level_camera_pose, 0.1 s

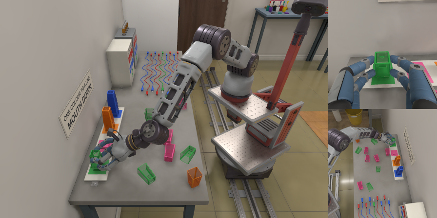R -243 614 501, -85 53 1, 1 0 100, 30, tips 18 -23 146, 18 23 147, -18 26 147, -18 -25 147. Base. Camera 680, 0 61 79, 100 0 0
R439654375415553501501500600030t500500500i500500500m500500500r500500500 B500500500

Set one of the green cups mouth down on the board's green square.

R439656375415553501501500600015t500504499i500495498m500492498r500507498
